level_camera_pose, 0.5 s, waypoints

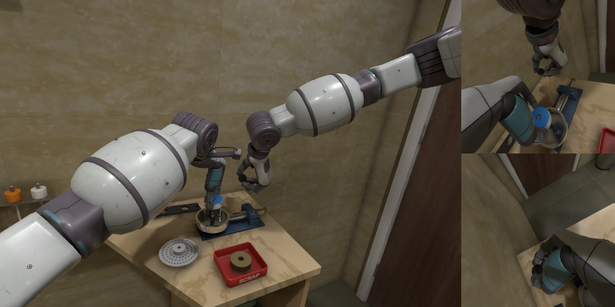R 71 359 771, -51 58 64, 64 75 -16, 18, tips 22 39 152, 34 77 154, 9 78 154. L -28 358 619, 1 100 0, -18 0 -98, 31, tips 21 -23 153, 22 -92 155, 9 -56 78. Base. Camera 476, 2 33 94, 100 -6 0
R518590443449558564564575484018t500500500i500500500m500500500 L493589405501600500482500402031t500500500i500500500m500500500 B500500500

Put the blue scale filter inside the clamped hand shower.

R518590443449558564564575484003t502514496i499493498m500492497 L493593404501600500482500402016t501488499i501512498
